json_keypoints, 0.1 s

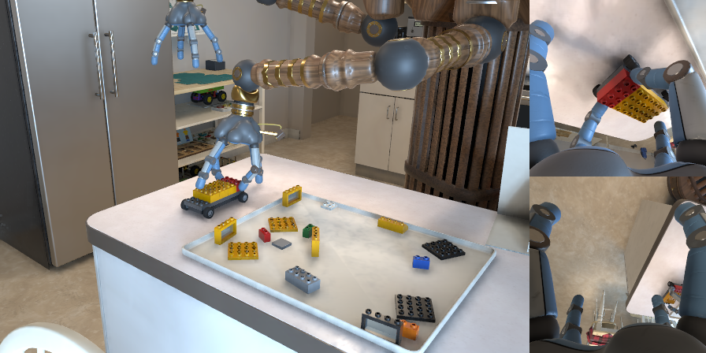R 750 -351 1233, 0 0 -100, 0 100 0, 195, tips 0 -110 179, 109 0 179, 0 109 179, -109 0 179. L 751 117 964, 20 10 -97, -48 87 -1, 56, tips 0 38 178, 117 0 176, -1 -38 177, -117 0 177. Base. Camera 1129 1309 1439, -35 -87 -35, -93 37 1
{"right": {"points": [750.3, -351.3, 1353.1, 750.1, -459.0, 1233.1, 750.1, -243.6, 1233.1], "thumb": [0.0, -109.6, 178.9], "index": [109.4, 0.0, 179.0], "middle": [0.0, 109.4, 179.0], "ring": [-109.4, 0.0, 179.0]}, "left": {"points": [727.2, 104.8, 1081.4, 733.0, 149.8, 964.0, 769.9, 83.3, 965.0], "thumb": [0.0, 38.0, 177.7], "index": [117.1, 0.0, 176.3], "middle": [-1.2, -37.7, 176.9], "ring": [-117.0, 0.0, 176.6]}, "base": [0.0, 0.0, 0.000]}

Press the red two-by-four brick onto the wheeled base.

{"right": {"points": [751.5, -351.0, 1352.9, 751.1, -458.8, 1232.9, 751.1, -243.4, 1232.8]}, "left": {"points": [727.5, 105.9, 1067.5, 736.1, 144.2, 950.1, 765.8, 90.6, 950.8], "thumb": [0.0, 8.2, 162.6], "index": [117.0, 0.0, 176.1], "middle": [0.6, 4.3, 153.2], "ring": [-115.3, 0.0, 177.4]}, "base": [0.1, -0.1, 0.000]}
